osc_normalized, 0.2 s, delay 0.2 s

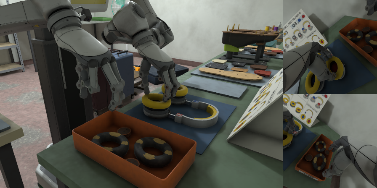R 535 -313 129, 0 0 -100, 100 1 0, 79, tips 11 3 134, 25 99 136, 7 99 135, -11 43 71. L 541 -105 69, 0 -1 -100, -100 -1 0, 56, tips 13 -14 134, 25 -87 135, 6 -85 134, -11 -44 71. Base. Camera 860 -575 310, -57 72 -39, 78 62 0

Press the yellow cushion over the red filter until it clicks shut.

[0.003, -0.001, -0.002, 0.000, 0.000, 0.000, -0.53, 0.000, 0.000, 0.000, 0.000, 0.000, 0.000, 0.000, 0.000, 0.000, 0.000, 0.000, 0.000, 0.003, 0.002, 0.067, 0.000, 0.000, 0.000, -0.24, 0.000, 0.012, -0.001, 0.000, -0.009, 0.000, 0.000, -0.012, 0.000, 0.000, 0.000, 0.000, 0.000, 0.000, 0.000]
